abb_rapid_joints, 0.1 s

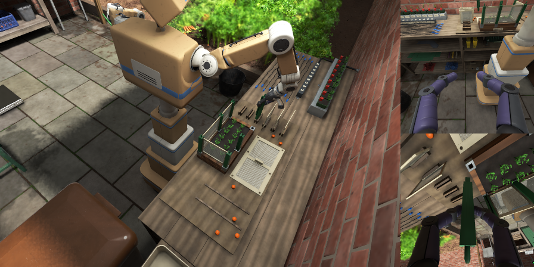R joints -27 134 -45 105 12 39 -20, 257 -509 252, 11 38 -92, -84 52 12, 14, tips 0 -15 144, 0 15 145. L joints 78 65 -100 72 -55 60 105, 370 340 239, 1 -86 -51, -100 -1 0, 38, tips 0 28 146, 0 -27 146. Torso joints 647. Base. Camera -676 -675 1073, 52 32 -79, 57 -82 4
T_ROB_R: MoveAbsJ [-26.7,133.7,-45.4,104.8,12.2,39.5,-20.0], vmax, fine, tool0;
T_ROB_R: g_MoveTo 13.8;
T_ROB_R: Set_thumb [0.0,-15.3,144.1];
T_ROB_R: Set_index [0.0,15.1,145.3];
T_ROB_L: MoveAbsJ [77.7,65.4,-100.2,71.7,-54.7,59.9,105.2], vmax, fine, tool0;
T_ROB_L: g_MoveTo 38.2;
T_ROB_L: Set_thumb [0.0,27.7,146.2];
T_ROB_L: Set_index [0.0,-27.2,146.2];
Set_torso [646.5];
Set_base [0.0,0.0,0.0];

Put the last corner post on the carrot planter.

T_ROB_R: MoveAbsJ [-35.1,131.7,-45.0,98.9,17.5,45.2,-36.3], vmax, fine, tool0;
T_ROB_R: g_MoveTo 0.0;
T_ROB_R: Set_thumb [0.0,18.8,123.1];
T_ROB_R: Set_index [0.0,-34.9,104.3];
T_ROB_L: MoveAbsJ [77.5,65.3,-100.2,71.5,-54.6,60.0,105.1], vmax, fine, tool0;
T_ROB_L: g_MoveTo 38.5;
T_ROB_L: Set_index [0.0,-27.6,147.0];
Set_torso [647.5];
